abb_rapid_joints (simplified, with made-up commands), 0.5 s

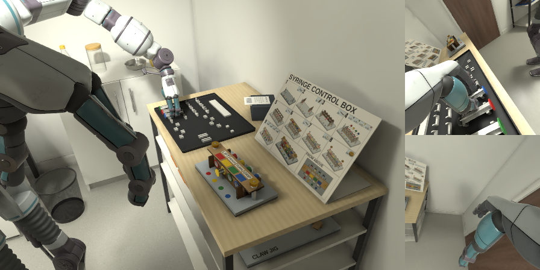R joints 75 68 -35 119 -109 96 -139, 591 -364 534, 0 0 -100, 100 0 0, 119, tips 21 -14 152, 30 130 154, 6 130 155. L joints 36 91 -70 84 151 -44 -107, 392 668 33, 1 0 -100, -52 85 -1, 23, tips 21 -36 153, 33 -79 155, 9 -80 155. Torso joints 558. Base. Camera 769 -581 729, -16 82 -54, 99 14 -7
T_ROB_R: MoveAbsJ [75.3,67.6,-35.5,119.4,-109.1,95.5,-139.5], v10, fine, tool0;
T_ROB_R: g_MoveTo 119.0;
T_ROB_R: Set_thumb [21.3,-13.6,151.9];
T_ROB_R: Set_index [30.0,129.6,153.6];
T_ROB_R: Set_middle [5.7,130.3,154.5];
T_ROB_L: MoveAbsJ [35.5,91.3,-70.3,84.4,150.7,-44.2,-107.3], v10, fine, tool0;
T_ROB_L: g_MoveTo 22.8;
T_ROB_L: Set_thumb [20.8,-36.2,153.0];
T_ROB_L: Set_index [33.2,-79.3,154.6];
T_ROB_L: Set_middle [8.9,-79.6,154.7];
Set_torso [558.2];
Set_base [0.0,0.0,0.0];

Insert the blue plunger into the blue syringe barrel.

T_ROB_L: MoveAbsJ [35.5,91.2,-70.3,84.4,150.7,-44.1,-107.4], v10, fine, tool0;
T_ROB_L: g_MoveTo 12.7;
T_ROB_L: Set_thumb [21.6,-39.4,153.1];
T_ROB_L: Set_index [33.2,-73.1,154.7];
T_ROB_L: Set_middle [8.9,-72.0,154.8];
